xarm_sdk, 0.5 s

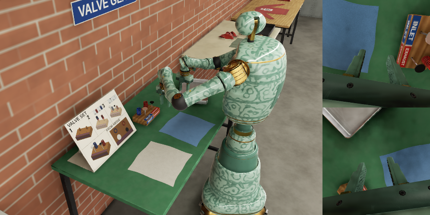R 433 5 153, 0 0 -100, -99 13 0, 44. L 462 220 153, -2 0 -100, 99 -13 -2, 45. Base. Camera -287 1626 1151, 41 -73 -54, -88 -48 0
right.set_servo_cartesian([433.4, 4.7, 153.1, -179.9, -0.1, -97.2])
right.set_gripper_position(342)
left.set_servo_cartesian([462.3, 219.9, 152.8, -179.1, 0.0, 82.7])
left.set_gripper_position(345)
base.move(0.0, 0.0, 0.0)

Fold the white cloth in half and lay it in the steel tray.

right.set_servo_cartesian([433.4, 5.0, 153.0, -179.9, -0.1, -97.3])
left.set_servo_cartesian([462.3, 220.1, 152.8, -179.1, 0.1, 82.7])
base.move(-7.5, 34.3, 0.9)
